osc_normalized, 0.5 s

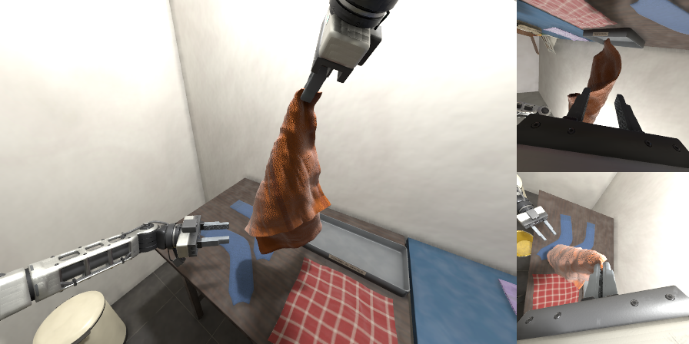R 486 1 1365, 59 30 -75, 80 -10 59, 3. L 465 192 986, 37 -93 -9, 93 37 0, 44. Base. Head 12 28. Camera 129 19 1385, 86 18 -47, 21 -98 0

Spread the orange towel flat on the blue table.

[-0.013, -0.017, -0.002, -0.041, -0.024, 0.233, 1.00, 0.000, 0.000, 0.000, 0.000, 0.000, 0.000, 0.20, 0.000, 0.000, 0.000, 0.000, 0.000]
